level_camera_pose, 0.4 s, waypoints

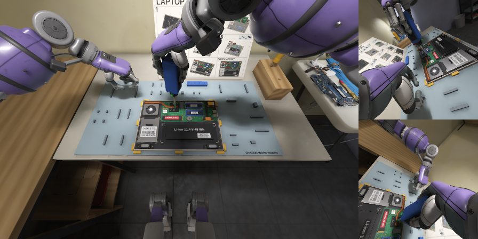R -21 230 277, 5 99 12, -91 -1 42, 38, tips 16 19 125, 21 71 126, 5 72 126, -12 69 122. L -200 342 336, 0 100 0, -99 0 -17, 4, tips 17 -33 107, 18 -61 108, 7 -43 74, -10 -40 66. Base. Head 0 60. Camera 422, 0 87 50, 100 0 0
R495557319505599512409499542038t500500500i500500500m500500500r500500500 L450585334500600500401500483004t500500500i500500500m500500500r500500500 B500500500 E500500

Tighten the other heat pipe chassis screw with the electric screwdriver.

R495557319505599512409499542023t499513498i499494498m500494498r500499500
